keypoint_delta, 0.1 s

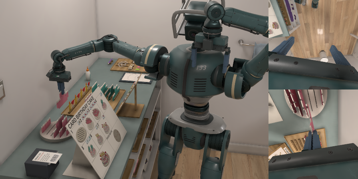R -411 805 1731, 1 100 1, -98 1 22, 2. L 277 461 1207, 0 100 0, 85 0 -52, 110. Base. Camera 1001, 0 42 91, 100 1 0

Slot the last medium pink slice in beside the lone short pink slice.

R474501451495500502504500500 L500501500
